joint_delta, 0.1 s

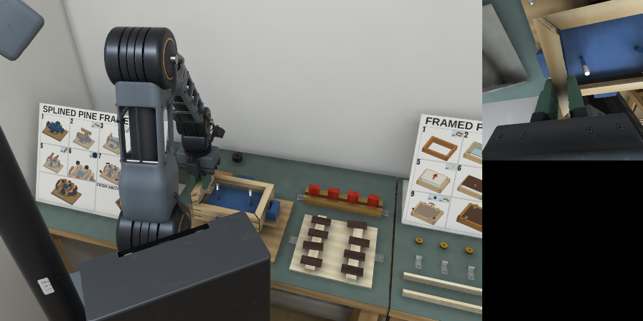R joints 32 11 135 0 33 9, 329 -165 150, 1 -1 -100, -65 -76 0, 17. Torso joints 572. Base. Camera -520 39 882, 74 -28 -61, -38 -92 -4

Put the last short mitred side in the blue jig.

R500532507500456500483
